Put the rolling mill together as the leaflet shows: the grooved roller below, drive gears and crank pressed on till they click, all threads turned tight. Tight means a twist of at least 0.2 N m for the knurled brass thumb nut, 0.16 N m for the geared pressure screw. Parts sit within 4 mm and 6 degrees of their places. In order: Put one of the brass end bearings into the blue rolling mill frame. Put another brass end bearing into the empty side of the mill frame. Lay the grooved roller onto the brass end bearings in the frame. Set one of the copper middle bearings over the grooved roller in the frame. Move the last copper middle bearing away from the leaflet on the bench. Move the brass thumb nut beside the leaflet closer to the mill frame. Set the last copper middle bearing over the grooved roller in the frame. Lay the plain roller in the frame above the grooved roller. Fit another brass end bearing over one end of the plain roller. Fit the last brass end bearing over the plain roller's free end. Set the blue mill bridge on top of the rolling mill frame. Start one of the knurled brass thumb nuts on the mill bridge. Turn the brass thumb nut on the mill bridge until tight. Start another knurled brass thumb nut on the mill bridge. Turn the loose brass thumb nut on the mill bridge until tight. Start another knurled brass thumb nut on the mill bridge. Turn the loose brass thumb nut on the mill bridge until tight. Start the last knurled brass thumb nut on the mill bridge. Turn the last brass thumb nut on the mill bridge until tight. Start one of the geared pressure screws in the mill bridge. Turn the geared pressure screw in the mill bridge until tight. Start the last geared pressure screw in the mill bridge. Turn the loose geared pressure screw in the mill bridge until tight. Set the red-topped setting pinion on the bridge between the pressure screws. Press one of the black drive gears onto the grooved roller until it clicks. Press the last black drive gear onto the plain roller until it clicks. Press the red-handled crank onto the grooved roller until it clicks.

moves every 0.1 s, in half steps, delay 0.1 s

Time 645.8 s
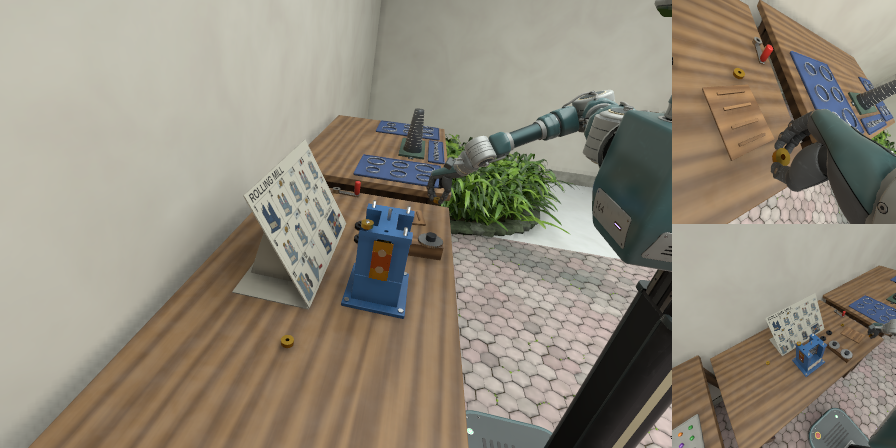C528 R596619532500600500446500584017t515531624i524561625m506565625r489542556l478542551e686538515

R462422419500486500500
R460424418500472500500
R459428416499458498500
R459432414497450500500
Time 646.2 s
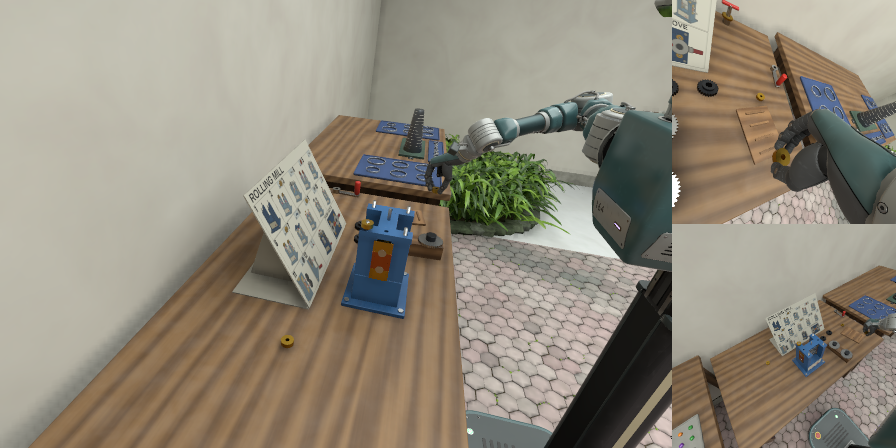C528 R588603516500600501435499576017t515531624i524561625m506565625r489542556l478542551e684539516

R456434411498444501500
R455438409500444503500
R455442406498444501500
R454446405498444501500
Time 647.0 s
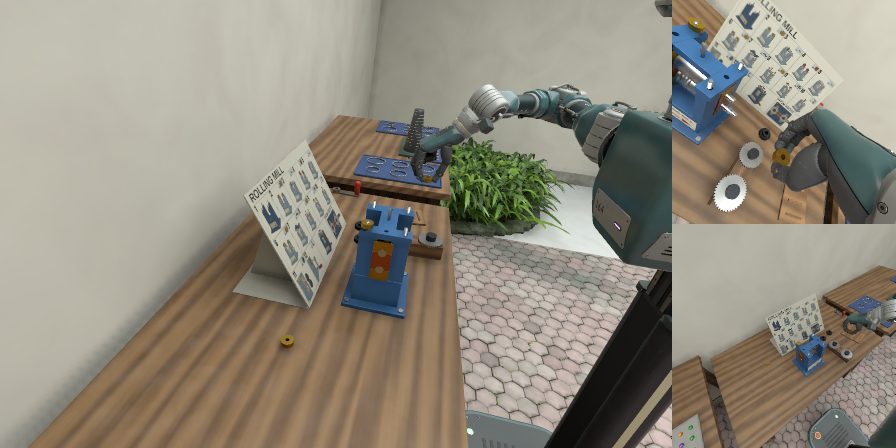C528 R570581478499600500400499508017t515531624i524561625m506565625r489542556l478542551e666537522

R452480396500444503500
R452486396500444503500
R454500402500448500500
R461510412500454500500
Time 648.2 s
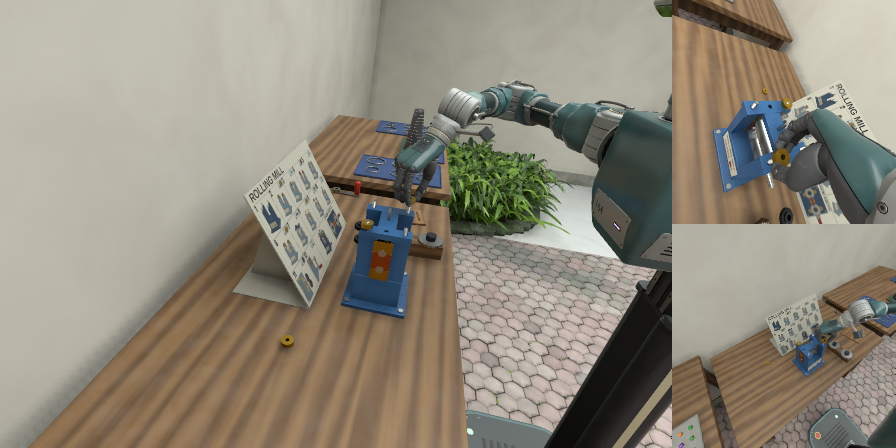C528 R554582445497600499416497446018t515530624i523562625m507564625r490543556l478542551e630537521

R506502498
R503506497
R502508496
R500508497
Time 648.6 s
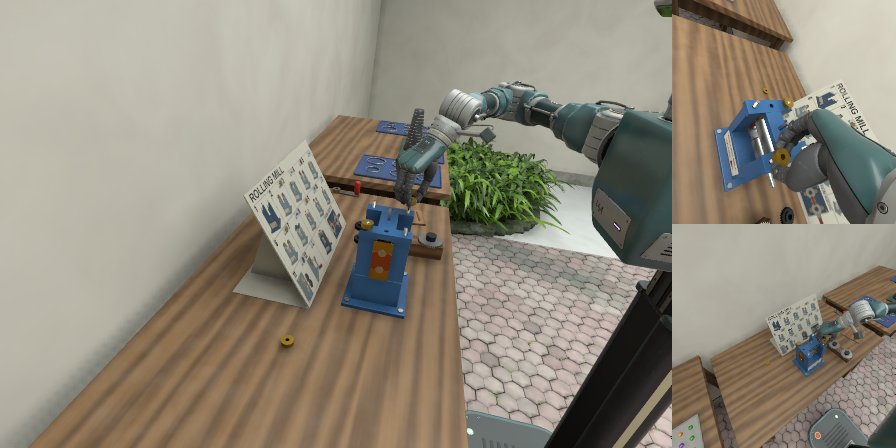C528 R555582445497600499416497446018t515530624i523562625m507565625r490543556l478542551e630538521

R502506499
R502506499
R503506497
R502506496
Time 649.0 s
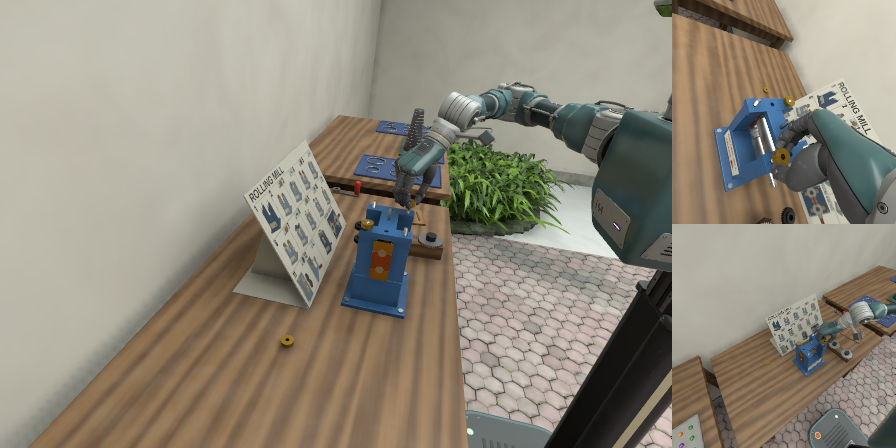C528 R554584445497600499416497446018t515530624i523562625m507565625r490543556l478542551e630538521

hold
hold
hold
hold
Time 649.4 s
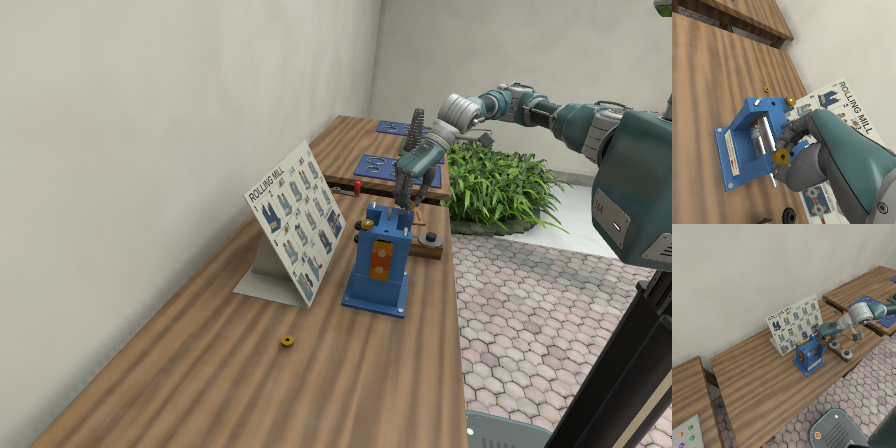C528 R554585445497600499416497446018t515530624i523562625m507565625r490543556l478542551e630538521

hold
R505498496
hold
hold
Rt501512497i499495499m499491496
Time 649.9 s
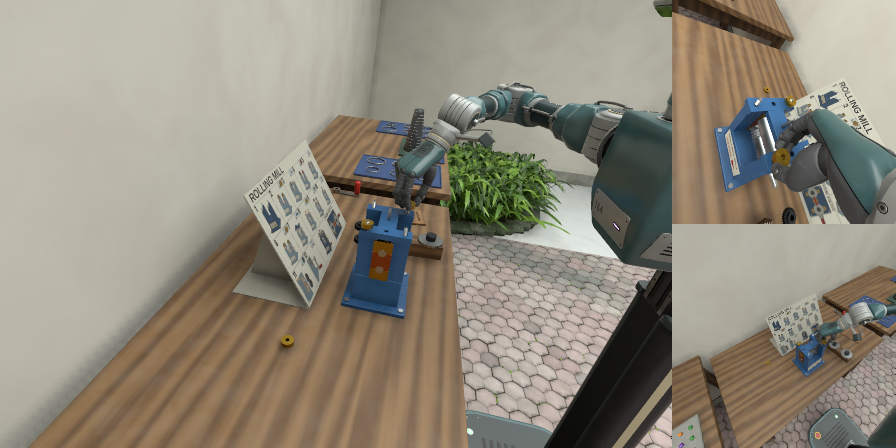C528 R555584445497600499416497446018t515530624i523562625m507565626r490543556l478542551e630538521

Rt502513497m499490496
R503500497t502519494i499492498m499488495
R503504497t504531487i498486495m499482492r500500501l501500501
R503508497t504535483i498483493m499480490
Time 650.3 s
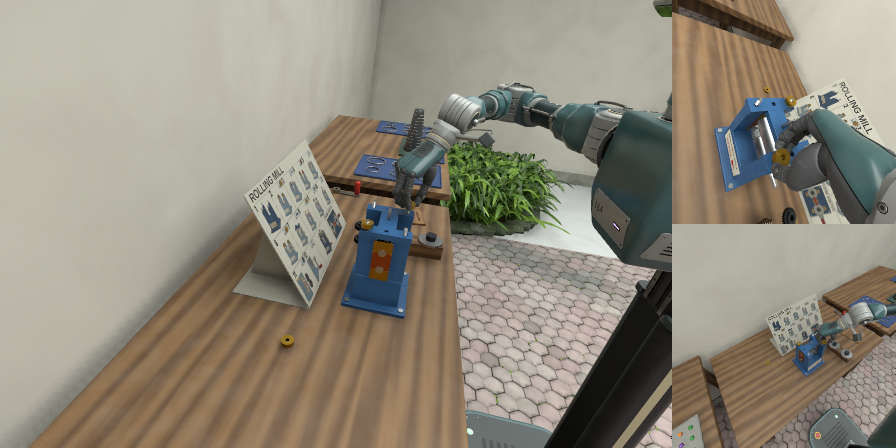C528 R555584445497600499416497446017t515531624i523562625m506565625r490543556l478542551e630538521

R503510497t504533486i498484494r500500499l501500500
R502510496r500500499l500500499
R502506496t504533485i497484494m498479490
Rt503531486i497486494m498481491
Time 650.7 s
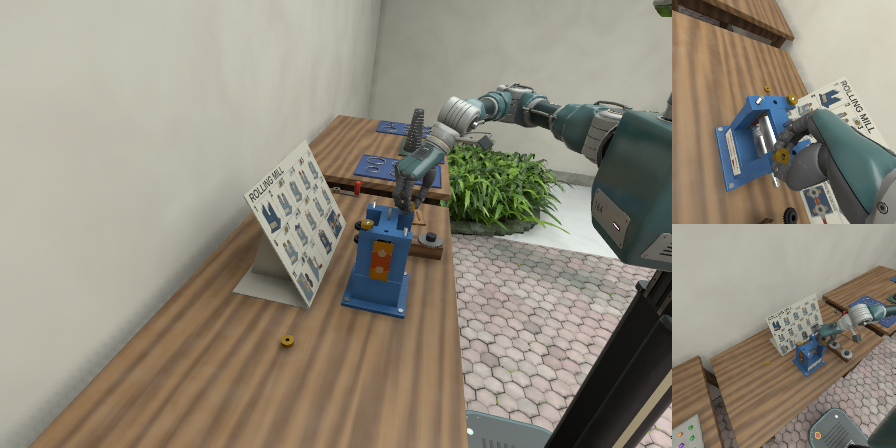C528 R555586445497600499416497447016t515532624i524560625m507564625r490543556l478542551e630539521

R503498497500508497500t503529488i498488495m498482492
R503498497500522497500t503527490i498489496m499483493
R503498497500538497500t503525490
R503498497500554500500t503525491
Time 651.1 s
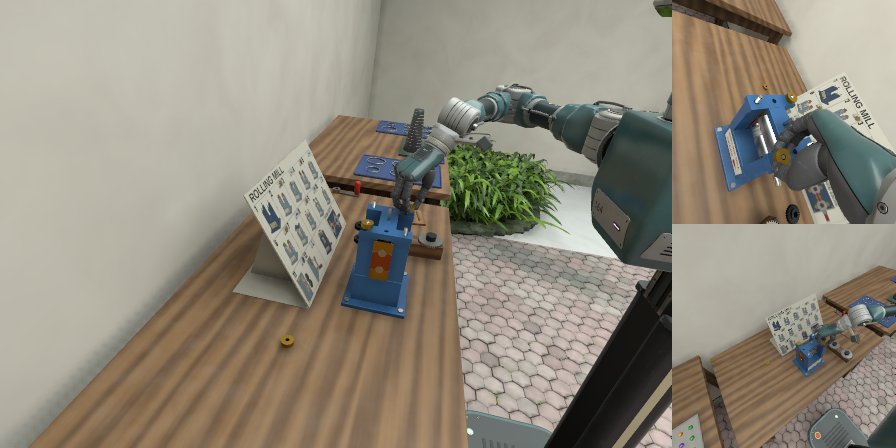C528 R555587445499600499412498452016t515532624i524560625m505565625r490543556l478542551e629539521

R502498496500578500500t503523491i498489496
R502498496500600500500m501483493
R502496496500612500500t502522492
R502496496500614500500
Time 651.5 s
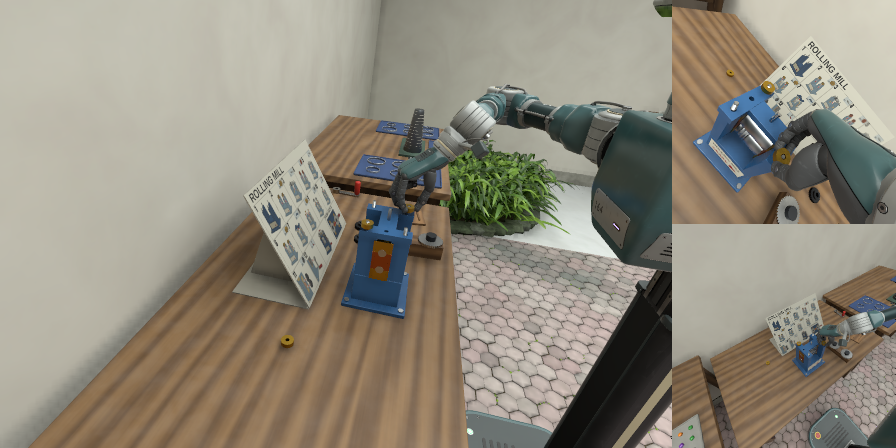C528 R554587445499600498400499500016t516532624i523561625m505565626r490543556l478542551e621540518

R502496496500614500500t502523491e385486433
R503496495502614499500
R503494495503612500500
R502494496502612499500t502522492
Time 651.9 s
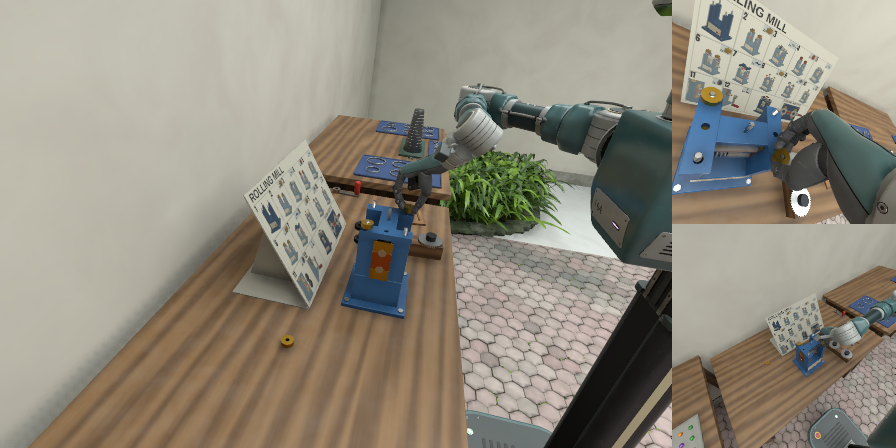C528 R554587445499600497430501571016t516532624i524562625m508565626r490543556l478542551e599540506

R502494496502612499500e443354422
R503492497502614499500e461368431
R503492497501614502500e472440450
R502494496500612500500e479504476
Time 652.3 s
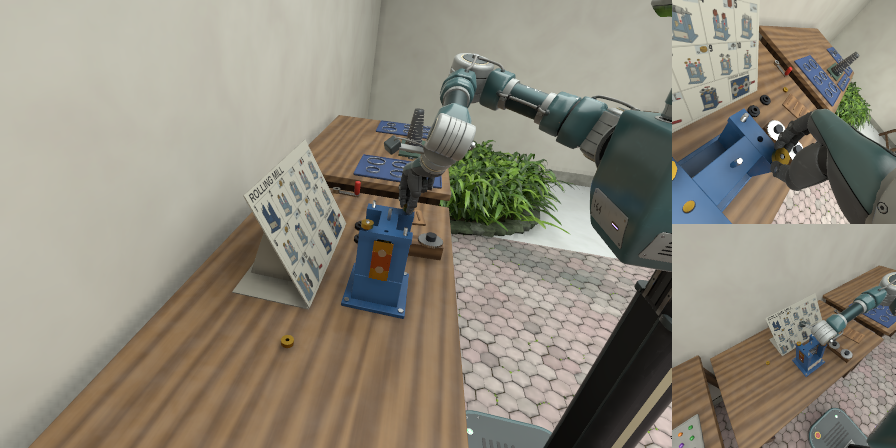C528 R553587445499600499511501599016t517532624i524562625m508565626r490543556l478542551e585518489

R502494496497612500500
R503494495497614500500
R503494495498614501500e504518510
R502494496500612500500
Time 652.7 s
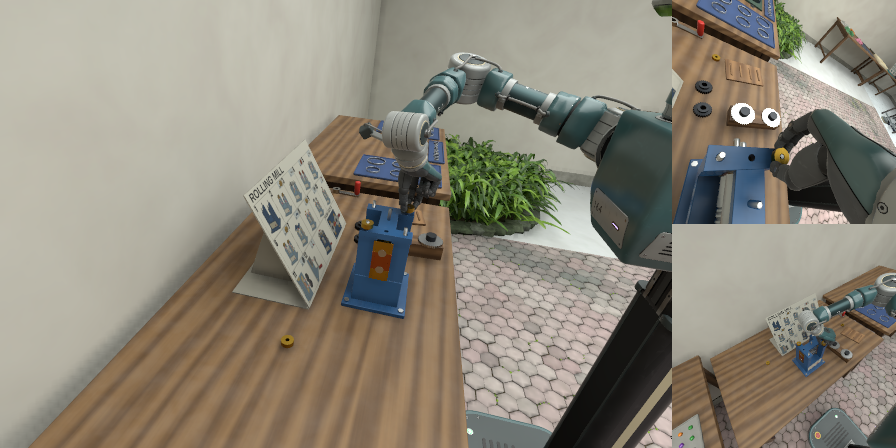C528 R553587446499600499571502570016t517531624i524562625m508564626r490543556l478542551e584521488

R502494496497612500500t499522492m498485493
R502496496497612500500e531508539
R502496496498612501500
R502496496498612501500
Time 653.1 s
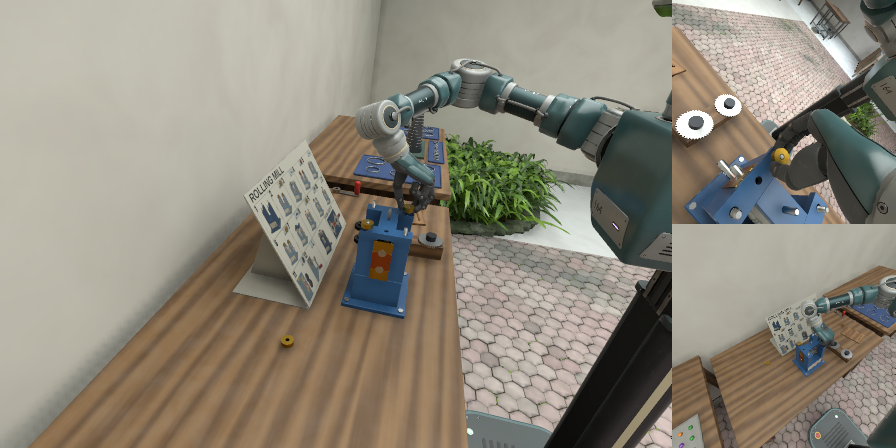C528 R554587446499600499600501499016t518531624i524561625m507564625r490543556l478542551e588524494

R502496496498614501500t498523491i498489496
R502496496498614501500
R502496496498612501500e580500558
R502498496498612501500t499525491m499485493
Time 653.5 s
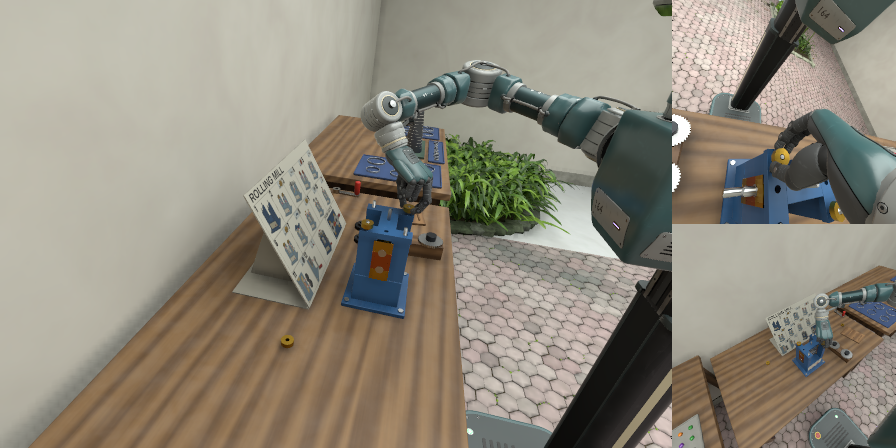C528 R554587446499600500570500428016t517531624i524561625m506564625r490543556l478542551e600525505

R502498496498612501500
R502498499498610501500
R502498499498604501500e580484531
R502498499500598500500
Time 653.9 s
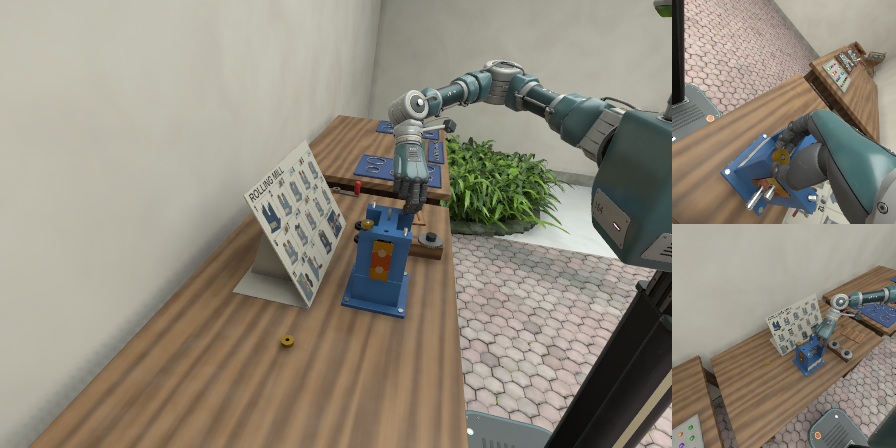C528 R554587446499600499499499400016t516531624i523561625m506564625r490543556l478542551e617525515

R500498497500572500500
R500498500498536501500
R500498500
hold
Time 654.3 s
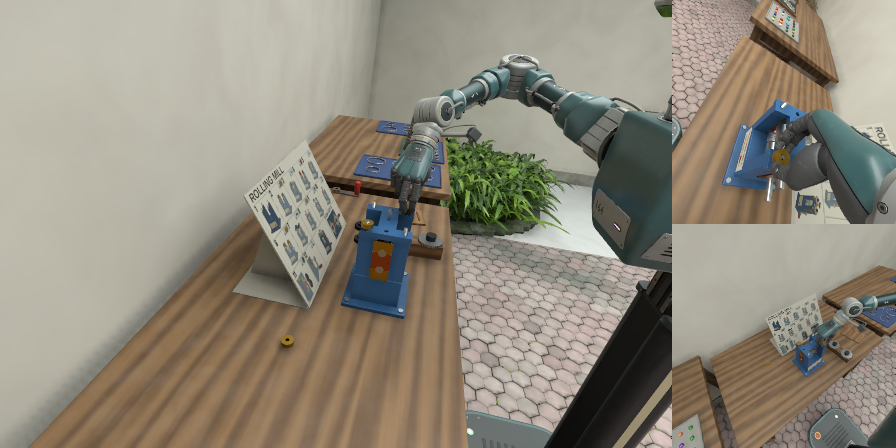C528 R554587445499600498451498413016t515531624i523561625m506564625r490543556l478542551e626521518

Rt500523492
Rt500511497i499495499m500492497
R500498500503496500500t500499500i500501500m500500501
R500498500503486500500m500501500
R500498500502472499500t500498500i500501500m500501500
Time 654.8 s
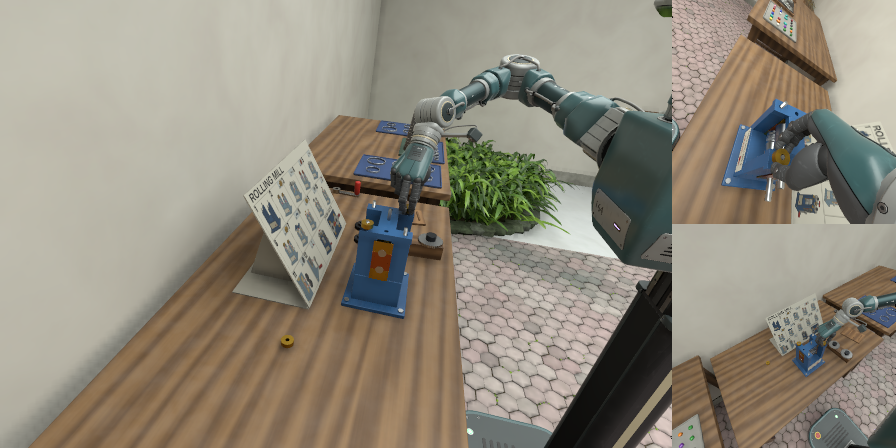C528 R554587445499600498451498413018t516530625i524562625m506565626r490543556l478542551e626521518

R500500500502444499500t499498500i500501500m500502499
R499498498500414500500t499497499i500502499m500503499
R500498497500392500500t500493500i500507499m500507499r500499502l500499501
R500498497500386500500t500494500i499508500m500505500r500498506l501498505
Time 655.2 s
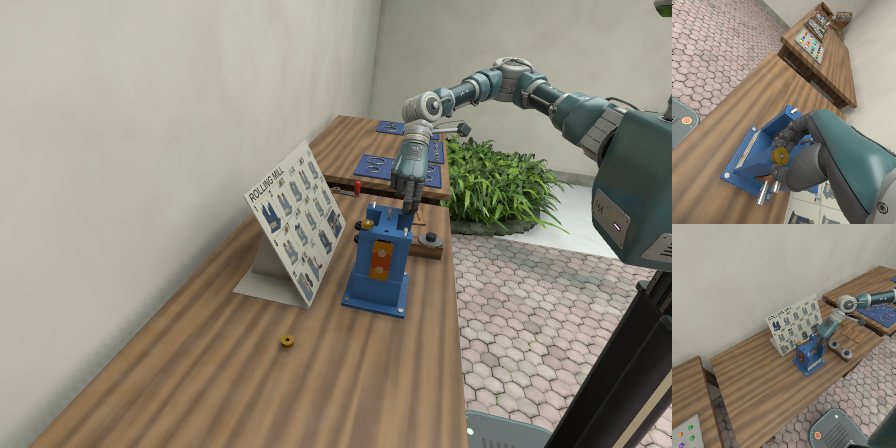C528 R554587446499600499485499401024t515528624i524566625m506568625r490543556l478542551e620523516

R499496496500384500500t500496500m500502500r500499505l501498504
R500496494500384500500i500501500r500499503l501499506
R500498494503384500500i500499500r500498504
R499498496503386500500l500499504
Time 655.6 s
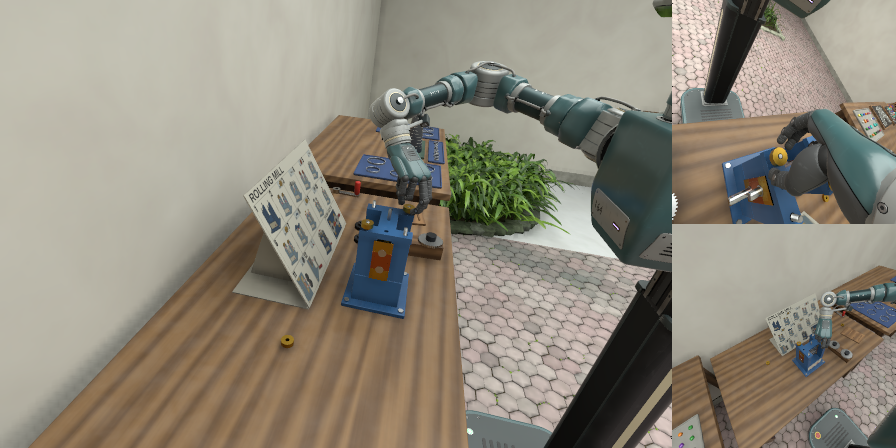C528 R553586446499600498569499428035t515522624i523572625m506572625r490541561l479540556e598526504

R499498496503386500500l500500502
R500498497503386500500r500500502e445476440
R500498497504386502500e456438435
R502496496504386502500r500501501e467436441
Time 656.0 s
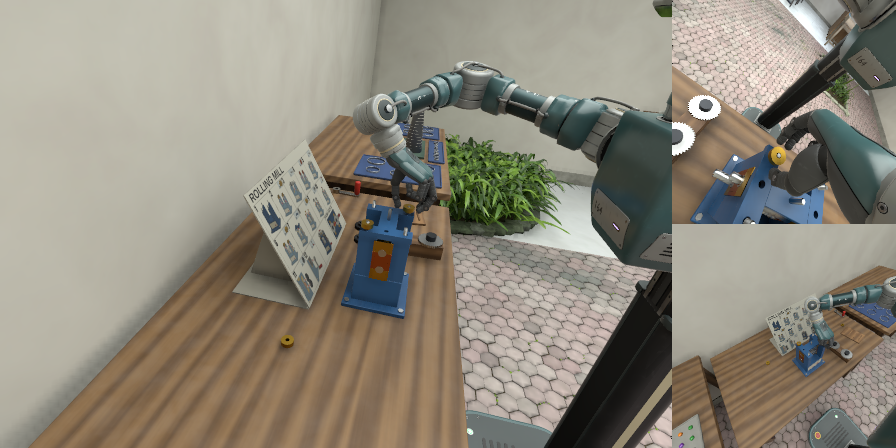C528 R553586445499600498599501489034t515522624i523572625m506572625r490539565l478539559e589524495

R502496496503386500500r500501501
R503498497502386499500
R502500499503386500500
R502500496501386502500e506480498
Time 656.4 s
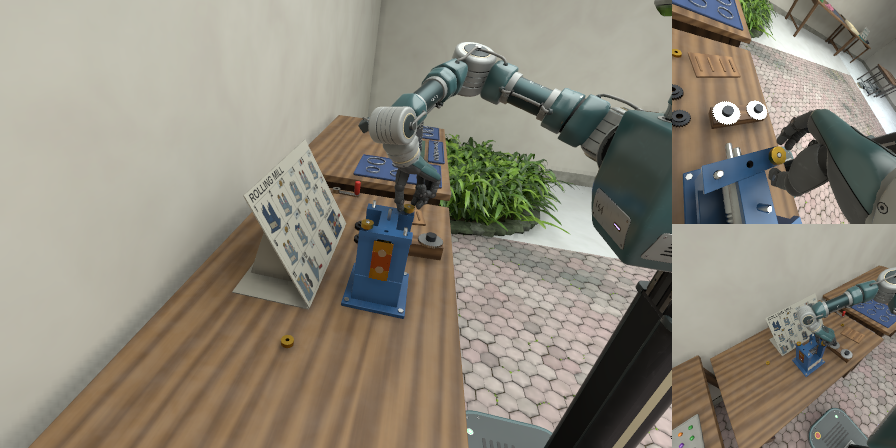C528 R553586445499600498576502564034t515522624i523572625m506572625r490540566l478539559e584516486

R503500495501386502500
R505498496502386499500
R504500499502388499500
R503500500503388500500e546486547
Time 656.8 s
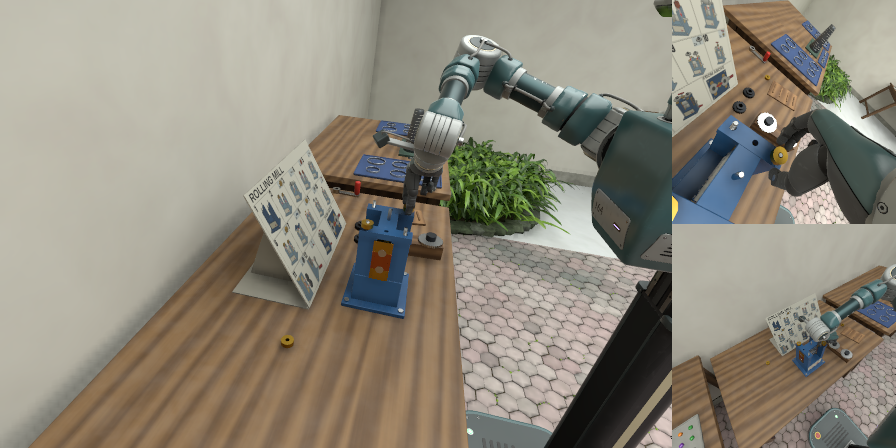C528 R554586445499600498506502600034t515522624i523572625m506572625r490540566l478539559e587512488

R504502499501386502500
R503500497500386500500
R504502499502388499500
R503502500503388500500e604520579
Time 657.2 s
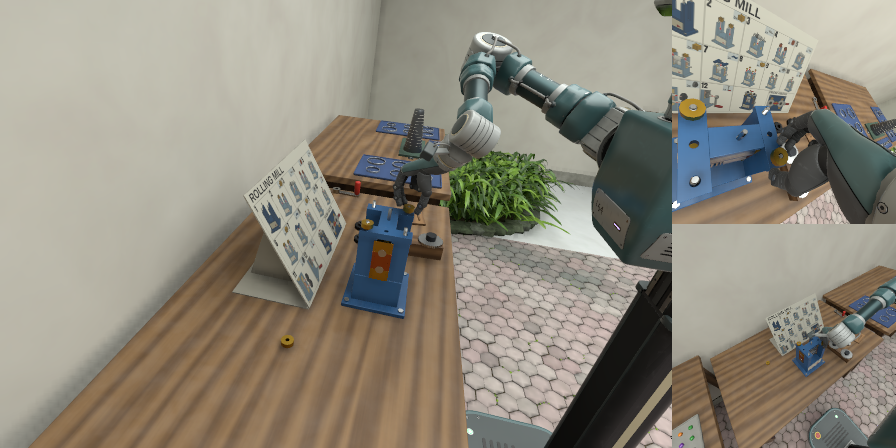C528 R554587445499600498432501573034t515522624i523572625m506572625r490540566l478539559e598510500

R503502500500388500500
R501502502500392500500
R501502502500400500500e592526544
R500502500500412500500
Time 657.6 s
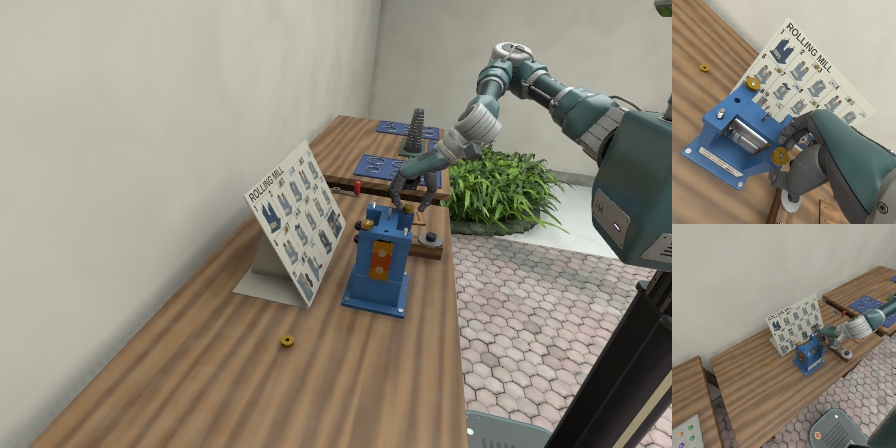C528 R555587445500600499400500504034t515522624i523572625m506572625r490540566l478539559e619516514

R500500500499422498500
R498500501499438498500
R498500501498464501500
hold
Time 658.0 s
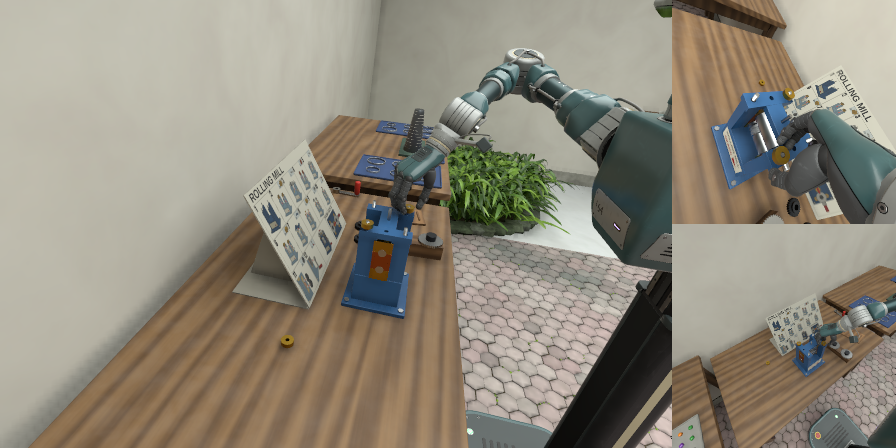C528 R555587445500600499413499451034t515522624i523572625m506572625r490540566l478539559e628517518

hold
hold
R502500496t500503500i500496500m500496500
R502500496500502500500t500509500i500491500m500490500
R502498496500506500500t500503500i500498500m500499500e501508502
